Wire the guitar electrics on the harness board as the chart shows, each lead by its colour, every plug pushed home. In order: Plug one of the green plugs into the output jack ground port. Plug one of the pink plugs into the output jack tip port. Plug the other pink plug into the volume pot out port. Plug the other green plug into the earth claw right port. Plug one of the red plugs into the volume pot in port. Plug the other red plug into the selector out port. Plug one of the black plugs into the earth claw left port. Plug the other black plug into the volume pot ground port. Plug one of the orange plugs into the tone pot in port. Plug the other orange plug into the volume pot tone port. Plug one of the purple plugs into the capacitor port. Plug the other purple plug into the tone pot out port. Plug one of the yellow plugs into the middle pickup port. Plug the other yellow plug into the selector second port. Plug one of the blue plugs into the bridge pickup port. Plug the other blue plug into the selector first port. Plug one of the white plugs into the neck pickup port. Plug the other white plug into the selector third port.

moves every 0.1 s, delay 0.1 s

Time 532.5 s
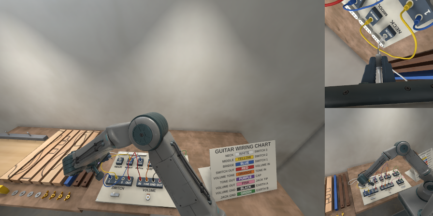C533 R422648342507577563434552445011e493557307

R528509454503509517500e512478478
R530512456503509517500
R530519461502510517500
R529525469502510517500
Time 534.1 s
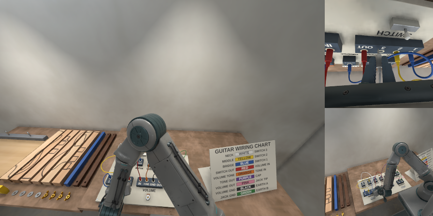C533 R442677327482569570403499475011e491561309

R497500511
hold
hold
hold
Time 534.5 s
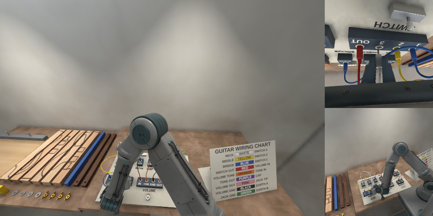C533 R440677332481569570403499475011e492561310

hold
R498499501501500500500
R497499501502499500500
R497501501
R499504501
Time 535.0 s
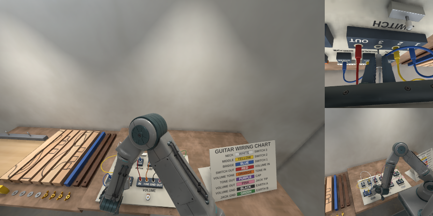C533 R440677332481568571403500474011e491562310

R500507500
R500508500
R500509499
R500511500
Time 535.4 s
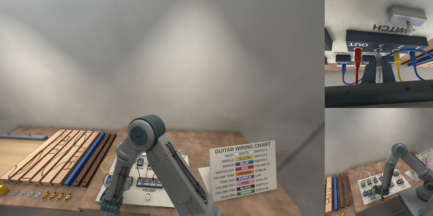C533 R439679332481567572403500474011e490564311

R499513502
R499514503
R499514503
R499510503
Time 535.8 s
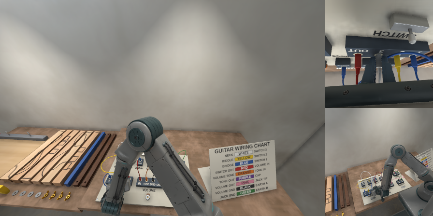C533 R439682333481566573403500474011e487566313

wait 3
R499505501499500500500
R500500500500500500510
R500499500
hold
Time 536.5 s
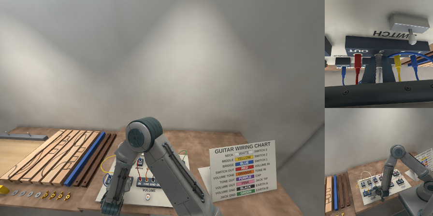C533 R439682332481566573403500474018e487566312

hold
R500498499
R502490490
R505480480500501500500
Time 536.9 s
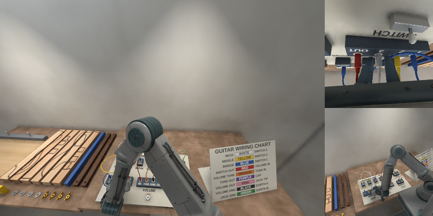C533 R439681332481566573403500474021e488566312

R507469472499506500500
R506462471499511500500
R505457474498514500500
R504454479498516500500
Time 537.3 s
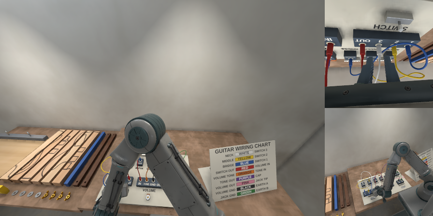C533 R442670323486566573402500481021e491557304

R503451486499517500500
R501450491500517500500
R500449496500517499500
R500450499500517499500
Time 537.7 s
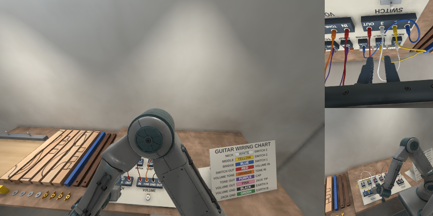C533 R443651316502568574400499503021e498547294

R500456500501515500500
R499465500501512500500
R499480500e503498498
R500492501e501501502
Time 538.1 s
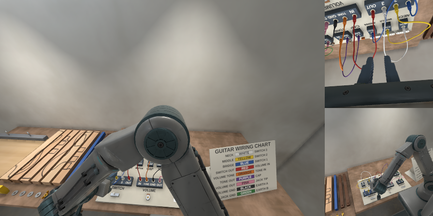C533 R443633316517567572403499524021e502542288

hold
hold
hold
hold
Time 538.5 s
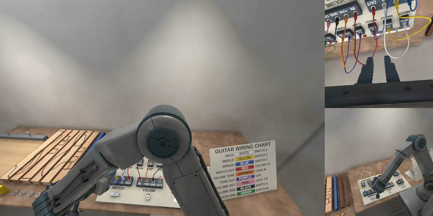C533 R443631316519567572403500526021e503542289

hold
hold
hold
hold
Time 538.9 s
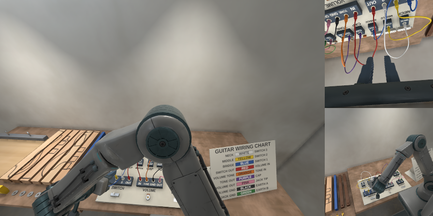C533 R443631316519567572403500526021e503542289

hold
hold
hold
hold
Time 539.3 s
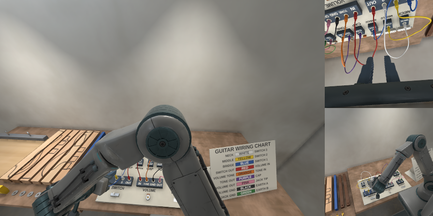C533 R443631316519567572403500526021e503542289

done
